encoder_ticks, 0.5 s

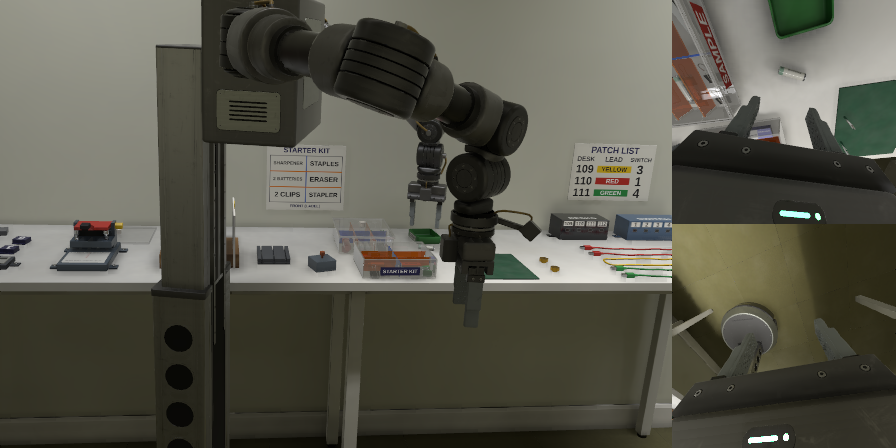R joints 88 57 -108 111 -72 -8 -44, 441 -390 1033, 0 0 -100, 12 -99 0, 81. L joints 74 66 -122 72 -43 7 2, 403 623 895, 0 -1 -100, 99 -16 0, 65. Torso joints 927. Base. Camera 334 -1395 1431, -9 96 -27, 99 11 4
3047,2697,821,3313,1230,1955,1549,81,2888,2797,655,2863,1561,2132,2068,65,927,0,0,2048

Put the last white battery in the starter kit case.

3048,2696,821,3313,1229,1956,1549,81,2882,2769,636,2763,1576,2199,1998,68,926,0,0,2048
